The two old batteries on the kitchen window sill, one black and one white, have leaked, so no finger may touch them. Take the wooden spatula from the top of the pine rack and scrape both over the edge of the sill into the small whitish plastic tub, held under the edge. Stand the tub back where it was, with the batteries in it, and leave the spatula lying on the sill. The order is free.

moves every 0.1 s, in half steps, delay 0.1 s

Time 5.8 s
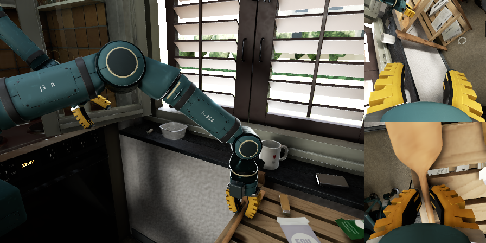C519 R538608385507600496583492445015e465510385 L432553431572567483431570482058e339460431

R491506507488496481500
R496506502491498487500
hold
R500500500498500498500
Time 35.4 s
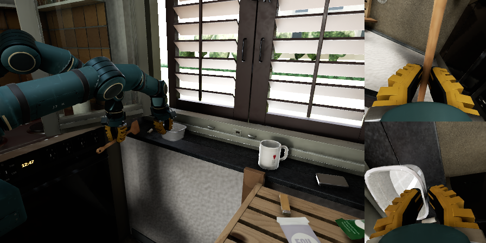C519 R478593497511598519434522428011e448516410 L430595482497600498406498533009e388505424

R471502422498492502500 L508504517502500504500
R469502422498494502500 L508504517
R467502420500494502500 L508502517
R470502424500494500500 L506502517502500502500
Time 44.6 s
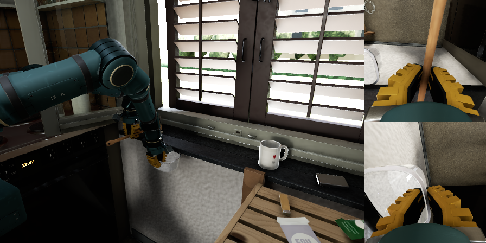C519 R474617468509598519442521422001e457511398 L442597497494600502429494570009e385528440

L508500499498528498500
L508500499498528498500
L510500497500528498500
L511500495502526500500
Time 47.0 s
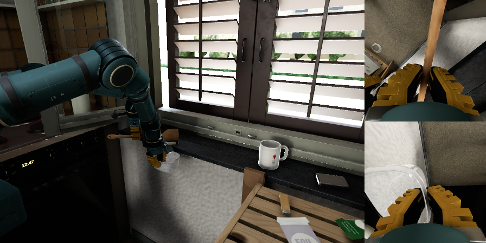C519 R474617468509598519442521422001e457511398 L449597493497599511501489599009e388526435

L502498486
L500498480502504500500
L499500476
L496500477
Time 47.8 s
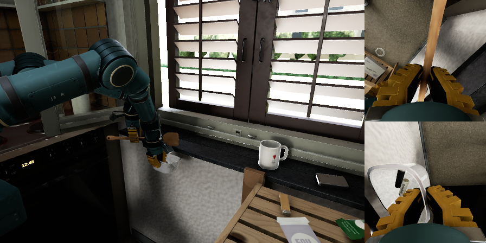C519 R474617468509598519442521422001e457511398 L449597486498599512508488599009e390519428

hold
R498500498 L498498500500498500500
R496500496502500498500 L498498502500494500500
R491500489504500496500 L496498504498488498500
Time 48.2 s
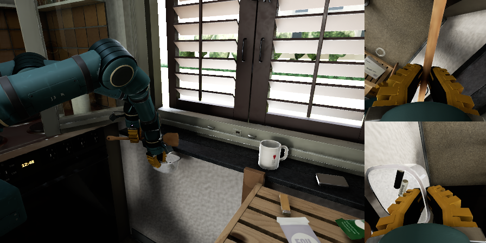C519 R473617468509598519442521422001e457511398 L448597486498599512507488599009e390519428

R488500483507500495500 L491498505496480498500
R482500478509500495500 L487496505496470498500
R481500476509500493500 L487494505496466498500
R481500476509500493500 L485494504496462498500
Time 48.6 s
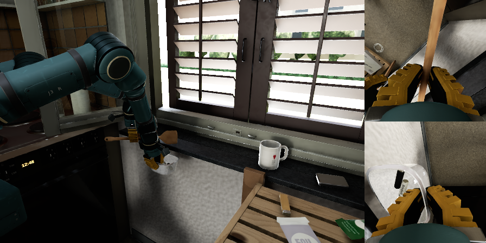C519 R471617464513596524442527423001e454504399 L447597487498599510490490599009e389518429

R482494478509500493500 L483494506494462497500
R484480484 L481496504494462497500
R487464490504500496500 L482498500496462498500
R490452497 L482500496496462498500
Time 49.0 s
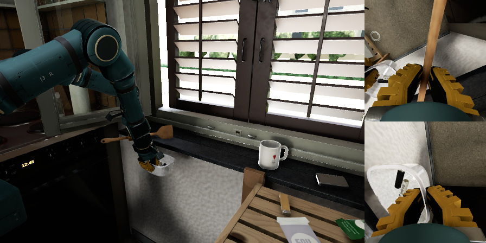C519 R467614460517594529444533425001e446495403 L443596488497600506463494593009e388516430

R490442503 L482500496496462498500
R491438507 L480498498496462498500e503490488
R491440507 L482500498496462498500e503492488
R493442507 L482502498496462498500e499488494
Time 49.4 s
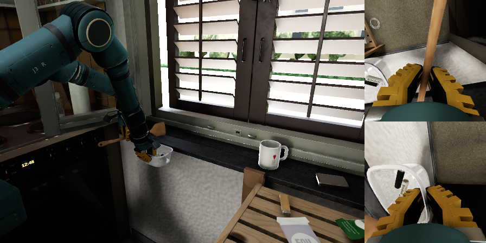C519 R465603461517594530444535425001e446488396 L439595488498600502439497579009e389514428

R494444513 L482500498496462498500
R503456527500502500500 L484500498496462498500
R512472540500504500500 L486500498498462498500
R518488552500504502500 L490502503498462496500
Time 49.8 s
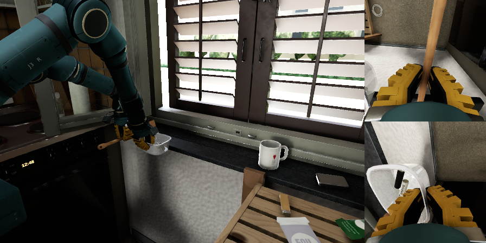C519 R465592465518594530443534425001e447486393 L436596487500600500419500559009e388511428

R521496561500506500500 L491500505499464494500
R525500565 L491502505497462494500
R525498565502504498500 L493502505497462494500
R525498563502506500500 L493502505498462496500
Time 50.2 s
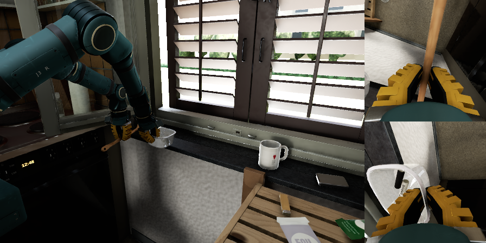C519 R469591477518594529441534427001e449494398 L434596488504600498406504535009e387509428

R525498563502506500500 L493500505498464496500
R525500563500506500500 L496502504498468496500
R525498565 L496502504498472496500
R523500563500504498500 L498500502500482498500e503500492
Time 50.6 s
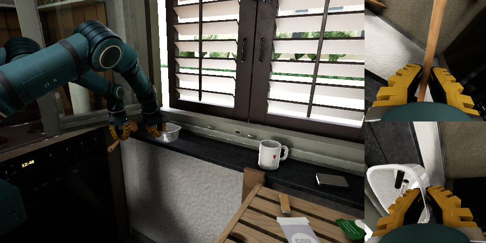C519 R475591490519594528437533430001e448505406 L433597489508600499401508511009e387509428

R524500559502506498500 L498498502500492498500
R517506546 L498500500500498500500
R513510532
R508516517 L500500500500500500500
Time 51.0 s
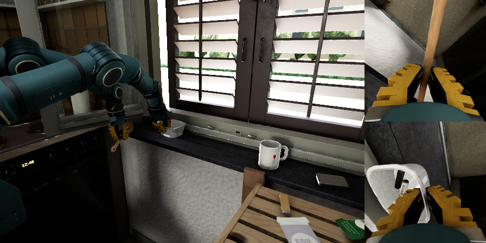C519 R479592501520594528436534431001e446516413 L432597489509600499400509504009e388509427

R503518508
R502520504
R502518502
R502512500
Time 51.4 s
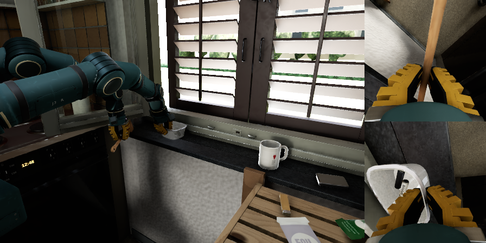C519 R480596503520594528436534432001e445520415 L432597489509600499400509504009e387509427

R500506500
hold
hold
R500502500500502500520 L504500502500498498500
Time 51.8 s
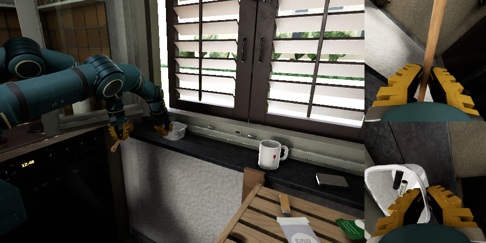C519 R480597503521594528436535432002e445521415 L432597489509600499401509505009e387509427

L508500505500494496500
R500500500 L517500510501486490500
R498494498 L524500515504478486500
R497478494 L530500519504472482500
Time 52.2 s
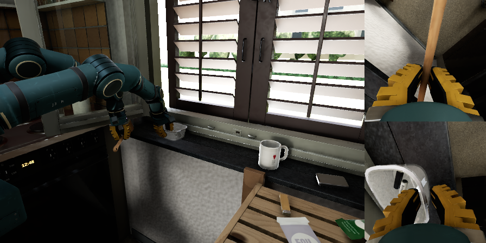C519 R480597503521594528435534432028e445520415 L435597491514599500401514498009e387509428

R495466487 L534500522504470480500
R498456478 L536500524504468478500
R506454464500498502508 L536500522504468478500
R520454446 L536500522506470479500
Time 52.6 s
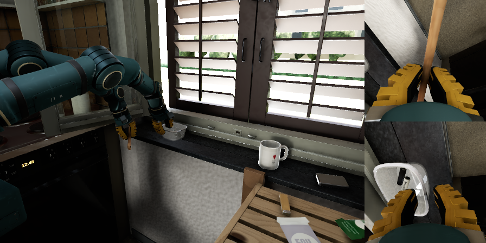C519 R479589500521594528435535432028e447511410 L442597496527596507407528476009e387511430

R532462431500500500517 L536500520506472479500
R545466421 L534502520509474475500e505508494
R550470417498500500523 L532502518513476473500e503500492
R552470411 L530502517517478474500
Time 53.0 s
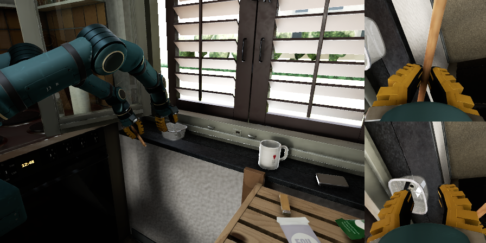C519 R488581483521594528436535432056e453499397 L450597500541589521421546460009e388513429

R552470411500500502507 L530500517517478472500
R552470413 L530500517517478472500
R549472421500500500504 L530500516517480474500
R537478438 L527500513515484477500e485498526
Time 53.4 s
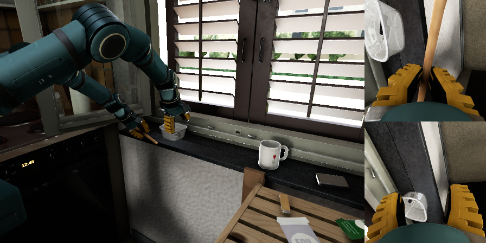C519 R497575467520594528435534432069e458491382 L456597503552577536437563456009e386512432

R522488462 L515500510510488485500
R515492474 L511502507505490489500
R515492476 L513502508506490487500e519522478
R513492477 L519504508510488485500e536542450
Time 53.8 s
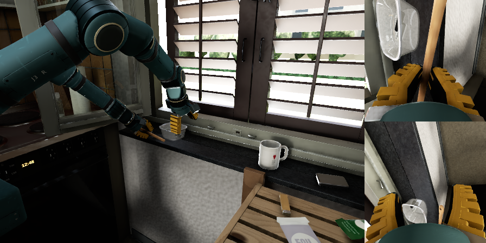C519 R502573459520594528435535432070e459489376 L459598505556569545448572454009e386514433

R510494485 L519504510512488483500e541554440
R505498494 L515506508510492487500e531548453
L508508505e515530474
L504508500502498498500
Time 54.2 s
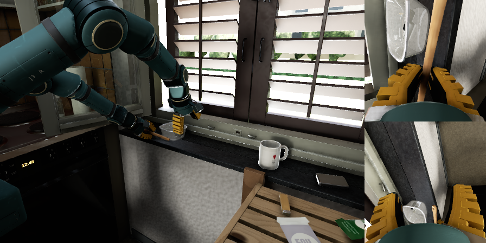C519 R504571456520594528435535432070e459489375 L462599507559560553458580456009e392523424

L500506500
hold
R500500500
hold
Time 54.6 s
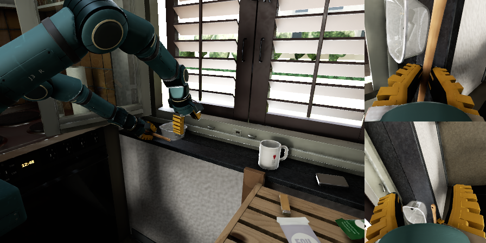C519 R504572456520594528435534432070e459489375 L462600507559560554459580456009e392524424

hold
L500502500498500500511
hold
hold
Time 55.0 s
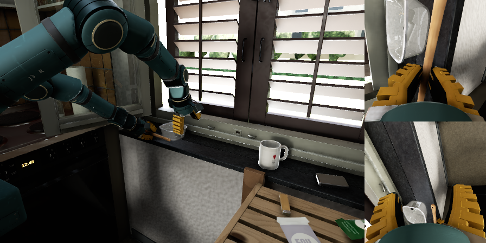C519 R504572456520594528435534432070e459489374 L462600507559560554459580456009e392523424

hold
hold
hold
L500508500498500502500
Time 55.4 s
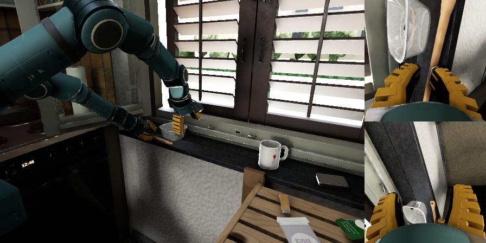C519 R504571456520594528435535432070e459489374 L462599507559560554459580456018e392523424

L500508500495500506500
L500510500491498507500
L500508500489498509503
L500508500489500509500
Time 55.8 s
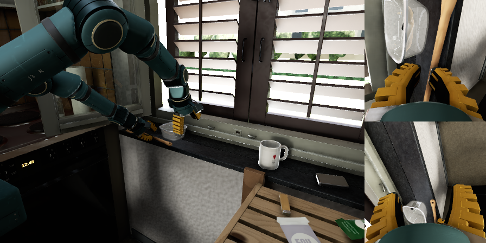C519 R504571456520594528435535432070e459489375 L462600507556564552456577453016e388519432

L502506500489502509500
L502500500489500509500
L504496504487500513500
L502498504482500516505
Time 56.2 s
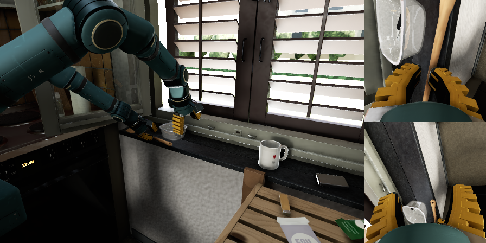C519 R504572456520594528435534432070e459489374 L463600507551571548451570448017e376519450

L499500506480500518500
L498502504480500518500
L500500504484500514500
L500500502489500509500
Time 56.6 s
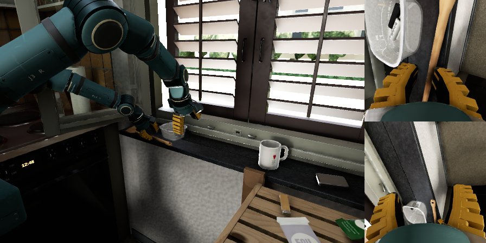C519 R504572456520594528435534432070e459489374 L463600508541583537443556440025e372528456

hold
L500500500498500502500
hold
hold
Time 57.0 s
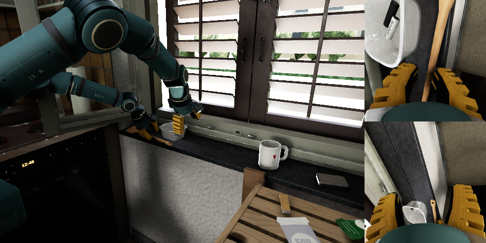C519 R504572456520594528435534432070e459489374 L463600508539586534441551438025e372530456

L500498500
L500494500
L496488498502498502500
L493482493
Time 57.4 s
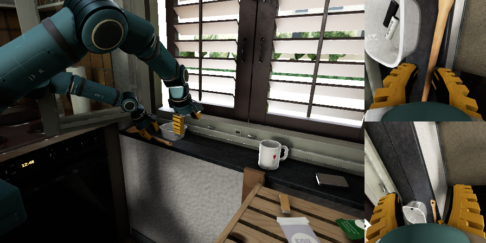C519 R504572456520594528435534432070e459489374 L462599508539586534441551438025e372529456

L491474489504496504500
L490466485504492504508
L487460470503488506500
L487456458505484509523
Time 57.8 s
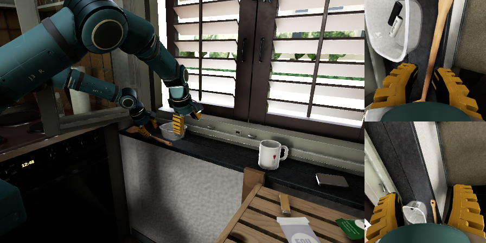C519 R504572456520594528435534432070e459489374 L460594506534586538442551436025e372519455

L488452444505480509500
L489450434505478509518
L491456439503480508500
L492464449503482508500e515456457
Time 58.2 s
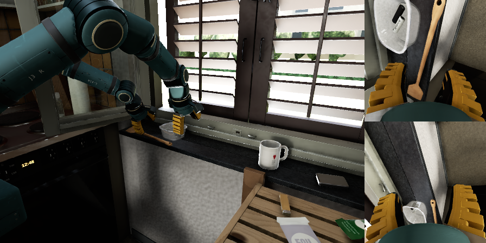C519 R504572456520594528435534432070e459489375 L458584494524586545449551431061e374505447

L494478467501488506500
L498490484
L499498494500498502500
hold
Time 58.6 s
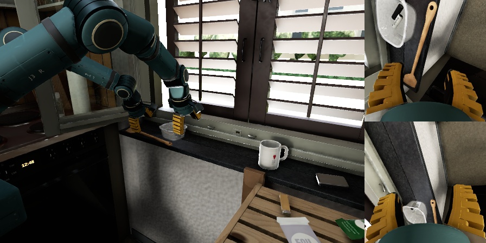C519 R504572456520594528435534432070e459489374 L457580488518586547452550428061e375501443

hold
hold
hold
hold
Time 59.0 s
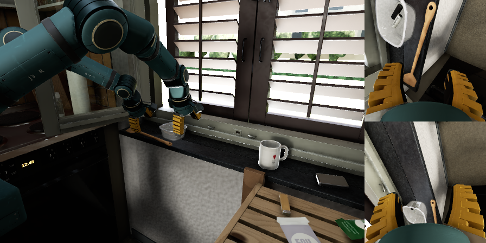C519 R504572456520594528435534432070e459489374 L457579488517586548452550428061e375501442

hold
hold
hold
hold
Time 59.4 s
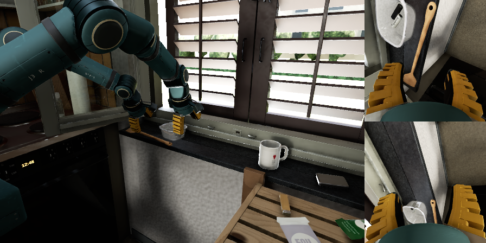C519 R504572456520594528435534432070e459489374 L457579488517586548452550428061e375501442

hold
hold
hold
hold
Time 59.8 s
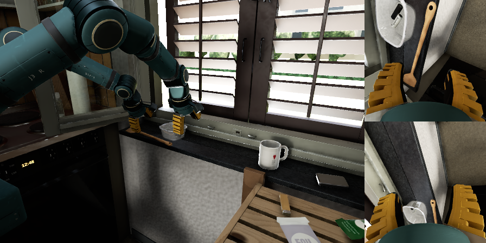C519 R504572456520594528435534432070e459489374 L457579488517586548452550428061e375501442

hold
hold
hold
hold
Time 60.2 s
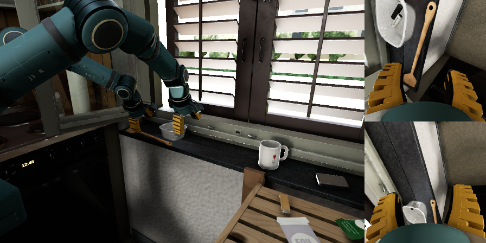C519 R504572456520594528435534432070e459489374 L457579488517586548452550428061e375501442

done
